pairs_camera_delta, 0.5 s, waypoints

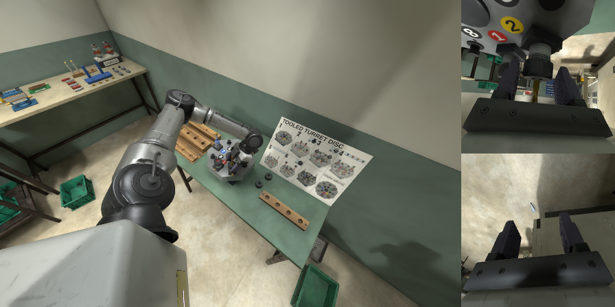R 261 567 19, 0 62 78, 80 47 -38, 61. L 10 51 753, -53 68 50, 39 72 -57, 53. Base. Head 75 52. Camera 769, 0 -62 -78

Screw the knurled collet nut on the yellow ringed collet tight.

R: position x=+0 y=+0 z=+0 | L: position x=-2 y=-1 z=+1 rotation rx=+0.2 ry=-38.6 rz=-48.7 | base forward=+0 left=+0 turn_left=+0.0
